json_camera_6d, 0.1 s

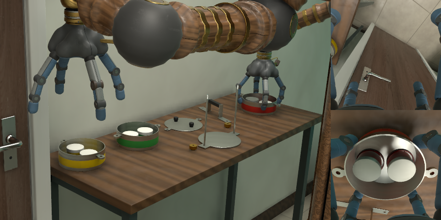R 390 -40 2284, -4 95 31, 5 32 -95, 135, tips 0 -78 179, 76 -1 179, 0 77 179, -79 -1 179. L -201 -24 1280, -4 95 31, 56 28 -78, 195, tips 0 110 179, 110 0 179, 0 -110 179, -110 0 179. Camera 711, 4 -95 -32
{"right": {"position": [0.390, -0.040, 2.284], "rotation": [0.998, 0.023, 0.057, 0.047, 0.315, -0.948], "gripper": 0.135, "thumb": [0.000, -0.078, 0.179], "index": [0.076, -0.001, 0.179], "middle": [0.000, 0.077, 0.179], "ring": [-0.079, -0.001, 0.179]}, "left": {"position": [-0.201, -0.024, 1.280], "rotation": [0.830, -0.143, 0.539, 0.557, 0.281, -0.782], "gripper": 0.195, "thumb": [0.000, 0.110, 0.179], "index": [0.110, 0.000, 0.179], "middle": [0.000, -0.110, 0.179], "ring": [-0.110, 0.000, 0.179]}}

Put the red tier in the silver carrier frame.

{"right": {"position": [0.390, -0.045, 2.282], "rotation": [0.998, 0.023, 0.058, 0.048, 0.313, -0.949], "gripper": 0.120, "thumb": [0.000, -0.043, 0.173], "index": [0.022, 0.000, 0.164], "middle": [0.000, 0.024, 0.165], "ring": [-0.023, 0.000, 0.165]}, "left": {"position": [-0.201, -0.024, 1.281], "rotation": [0.830, -0.144, 0.539, 0.557, 0.281, -0.782], "gripper": 0.195, "thumb": [0.000, 0.110, 0.179], "index": [0.110, 0.000, 0.179], "middle": [0.000, -0.110, 0.179], "ring": [-0.110, 0.000, 0.179]}}
